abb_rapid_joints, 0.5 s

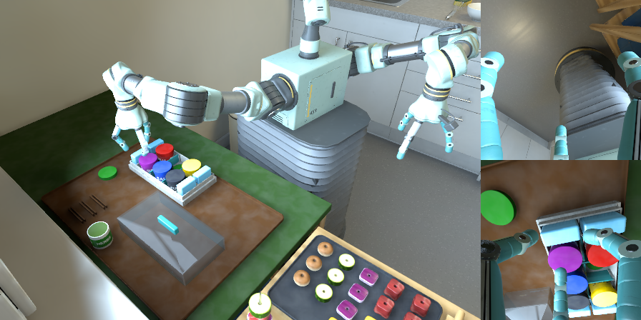R joints 145 60 39 108 37 98 -85, -160 -582 873, -1 1 -100, 54 84 0, 64, tips 0 -40 146, 35 20 146, -35 20 146. L joints 115 11 -89 88 -106 119 -51, 452 -12 946, 0 0 -100, 0 -100 0, 142, tips 0 82 147, 71 -41 147, -71 -41 147. Torso joints 163. Base. Camera 756 -896 1547, -60 48 -63, 64 77 -2
T_ROB_R: MoveAbsJ [145.3,60.2,39.5,107.6,36.7,98.3,-85.1], vmax, fine, tool0;
T_ROB_R: g_MoveTo 64.1;
T_ROB_R: Set_thumb [0.0,-40.0,146.1];
T_ROB_R: Set_index [34.9,19.6,146.2];
T_ROB_R: Set_middle [-34.8,20.1,146.4];
T_ROB_L: MoveAbsJ [114.7,10.8,-88.7,88.3,-106.0,118.7,-50.9], vmax, fine, tool0;
T_ROB_L: g_MoveTo 142.1;
T_ROB_L: Set_thumb [0.0,82.0,146.6];
T_ROB_L: Set_index [71.1,-41.0,146.5];
T_ROB_L: Set_middle [-71.1,-41.0,146.5];
Set_torso [162.6];
Set_base [0.0,0.0,0.0];

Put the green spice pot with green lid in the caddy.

T_ROB_R: MoveAbsJ [155.2,74.8,24.3,77.7,38.4,115.4,-67.6], vmax, fine, tool0;
T_ROB_R: g_MoveTo 67.1;
T_ROB_R: Set_thumb [0.0,-41.5,146.7];
T_ROB_R: Set_index [35.1,19.8,146.2];
T_ROB_R: Set_middle [-36.0,21.3,146.6];
T_ROB_L: MoveAbsJ [114.7,10.9,-88.8,88.3,-106.0,118.6,-51.0], vmax, fine, tool0;
Set_base [0.2,-0.1,0.0];
